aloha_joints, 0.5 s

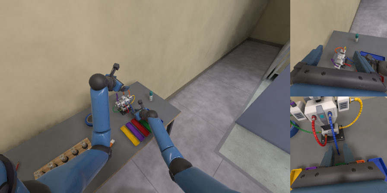R joints -27 29 63 27 -43 146, 667 156 855, 53 61 -58, 76 -65 0, 30. L joints 5 30 118 11 -97 146, 664 221 1131, 78 -13 -61, -41 -84 -35, 94. Torso joints 650. Camera 112 9 1580, 71 8 -70, 11 -99 0
[0.084, 0.520, 2.065, 0.200, -1.686, 2.554, 1.00, -0.464, 0.499, 1.100, 0.476, -0.750, 2.540, 0.32, 0.650]

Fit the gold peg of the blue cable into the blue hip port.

[0.083, 0.520, 2.066, 0.198, -1.687, 2.554, 1.00, -0.454, 0.469, 1.114, 0.538, -0.703, 2.484, 0.32, 0.650]
